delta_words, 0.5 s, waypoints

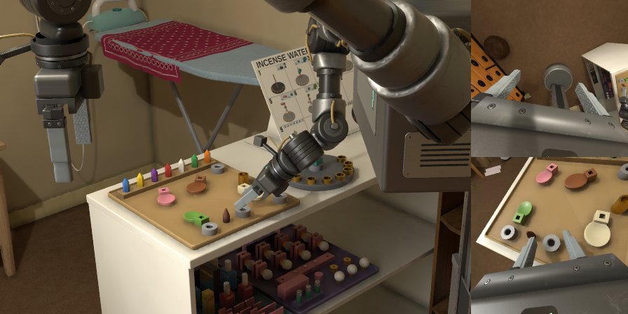R -6 855 1686, -68 70 23, 32 0 95, 53. L -220 387 907, 0 100 0, 2 0 100, 110. Camera 1688, -1 40 92, 100 3 0

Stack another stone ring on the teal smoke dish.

R down 28 near 1 tipaway 0 close 40 L right 0 tipaway 0
